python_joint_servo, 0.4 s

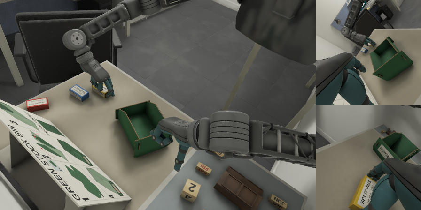R joints 41 53 -47 61 102 -87 -106, 502 -420 820, -1 0 -100, -21 98 0, 77, tips 15 3 125, 23 101 126, 6 88 126, -10 40 66. L joints 55 19 -47 78 79 -76 -66, 600 15 984, 24 -10 -96, 20 98 -5, 72, tips 15 12 123, 15 -106 124, 6 -43 74, -10 -40 66. Torso joints 375. Base. Camera 897 191 1503, -55 -42 -72, -70 70 13
right.servo_j([0.724, 0.918, -0.824, 1.065, 1.773, -1.526, -1.855])
right.gripper.move(0.077)
right.move_thumb(0.015, 0.003, 0.125)
right.move_index(0.023, 0.101, 0.126)
right.move_middle(0.006, 0.088, 0.126)
right.move_ring(-0.010, 0.040, 0.066)
left.servo_j([0.961, 0.336, -0.826, 1.358, 1.375, -1.321, -1.149])
left.gripper.move(0.072)
left.move_thumb(0.015, 0.012, 0.123)
left.move_index(0.015, -0.106, 0.124)
left.move_middle(0.006, -0.043, 0.074)
left.move_ring(-0.010, -0.040, 0.066)
torso.move(0.375)
base.move(0.000, 0.000, 0.000)

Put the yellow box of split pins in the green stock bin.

right.gripper.move(0.057)
right.move_thumb(0.015, 0.015, 0.125)
right.move_index(0.023, 0.098, 0.127)
right.move_middle(0.006, 0.083, 0.124)
right.move_ring(-0.010, 0.040, 0.062)
left.move_index(0.015, -0.105, 0.124)
left.move_ring(-0.010, -0.040, 0.065)
